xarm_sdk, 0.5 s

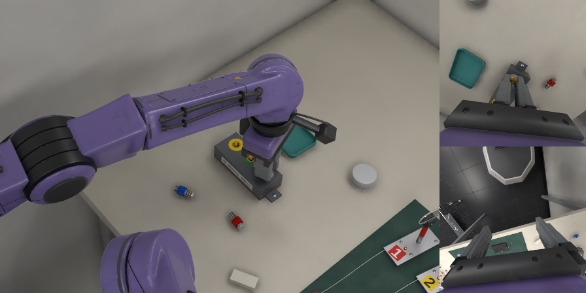R 357 -34 198, 0 0 -100, 0 100 0, 94. L 702 202 49, 5 0 -100, -89 -45 -4, 15. Camera 220 -324 1021, 36 49 -79, 84 -55 4
right.set_servo_cartesian([357.5, -33.9, 197.6, -180.0, -0.1, -180.0])
right.set_gripper_position(850)
left.set_servo_cartesian([701.6, 202.4, 48.7, -177.5, -1.5, -63.0])
left.set_gripper_position(136)

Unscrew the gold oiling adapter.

right.set_servo_cartesian([357.2, -33.9, 197.7, -180.0, 0.0, -180.0])
left.set_servo_cartesian([701.8, 202.4, 48.5, -177.5, -1.5, -62.9])
left.set_gripper_position(272)
